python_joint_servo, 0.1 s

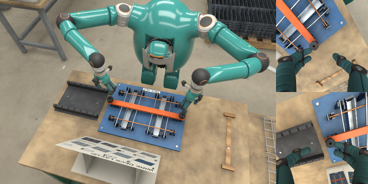R joints 95 75 -81 114 -82 81 164, 424 -238 129, 1 -1 -100, 26 97 0, 55, tips 0 -36 134, 12 36 135, -12 37 135. L joints 79 70 -56 113 -86 95 -161, 424 229 144, 0 -1 -100, -75 66 -1, 56, tips 0 37 145, 12 -35 146, -12 -36 147. Torso joints 477. Base. Camera 1001 147 1045, -54 -18 -82, -26 96 -4
right.servo_j([1.662, 1.303, -1.415, 1.990, -1.428, 1.418, 2.864])
right.gripper.move(0.055)
right.move_thumb(0.000, -0.036, 0.134)
right.move_index(0.012, 0.036, 0.135)
right.move_middle(-0.012, 0.037, 0.135)
left.servo_j([1.377, 1.217, -0.979, 1.974, -1.502, 1.662, -2.803])
left.gripper.move(0.056)
left.move_thumb(0.000, 0.037, 0.145)
left.move_index(0.012, -0.035, 0.146)
left.move_middle(-0.012, -0.036, 0.147)
torso.move(0.477)
base.move(0.000, 0.000, 0.000)

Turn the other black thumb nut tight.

right.servo_j([1.664, 1.384, -1.400, 2.039, -1.402, 1.435, 2.835])
right.gripper.move(0.056)
right.move_thumb(0.000, -0.037, 0.135)
right.move_index(0.012, 0.036, 0.136)
right.move_middle(-0.012, 0.037, 0.136)
left.servo_j([1.363, 1.295, -0.949, 2.019, -1.458, 1.669, -2.825])
left.gripper.move(0.057)
